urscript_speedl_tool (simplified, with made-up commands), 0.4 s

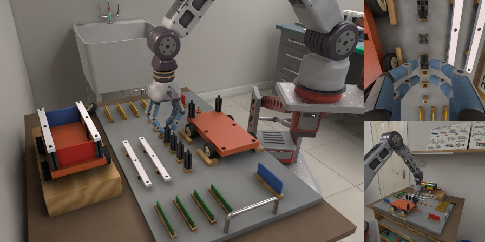R -48 466 816, 0 100 0, -91 0 -42, 21, tips 18 -19 146, 18 18 147, -18 18 146, -18 -18 146. Base. Camera 546, 0 48 87, 100 -1 0

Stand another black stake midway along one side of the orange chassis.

speedl(in_tool([0.001, 0.001, 0.006, 0.00, 0.00, 0.00]), a=5)
rq_move(233)
set_thumb([0.000, 0.000, 0.000])
set_index([0.000, -0.001, 0.001])
set_middle([0.000, -0.009, 0.000])
set_ring([0.000, 0.008, 0.000])
set_base([0.000, 0.000, 0.000])
